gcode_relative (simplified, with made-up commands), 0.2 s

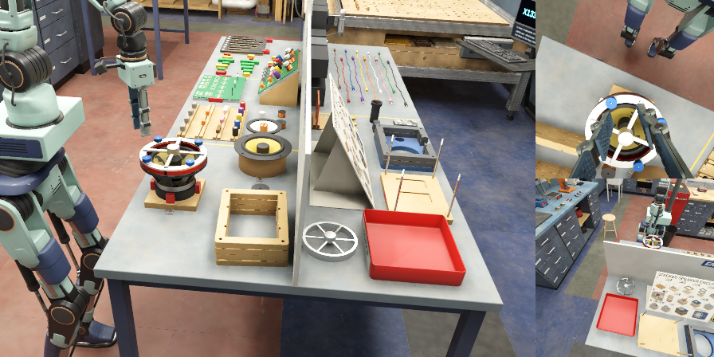R 350 -52 245, 1 1 -100, -62 78 0, 40. Base. Camera 739 -1230 831, -3 85 -53, 100 6 4

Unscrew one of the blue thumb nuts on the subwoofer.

G91 G1 X-0.7 Y-9.3 Z-11.4 A0.1 B0.0 C-6.7 S40.2
